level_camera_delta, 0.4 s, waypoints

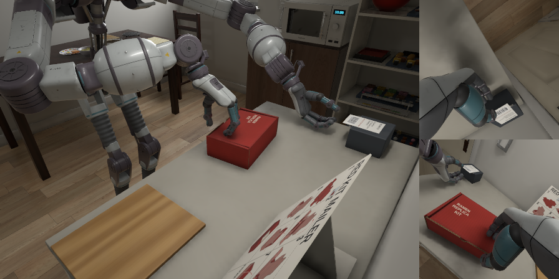R 21 467 805, -7 100 5, 84 9 -53, 50, tips 22 23 153, 30 93 155, 6 94 155. L 425 488 903, 75 5 -66, 4 -100 -3, 27, tips 22 -34 153, 30 -82 154, 6 -82 154. Base. Camera 565, -1 54 84, 100 2 0

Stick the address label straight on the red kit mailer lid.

R499514500501500504503t499499500i500507501m500500500 L503505497500500500501t500500500i500500500 B500500500
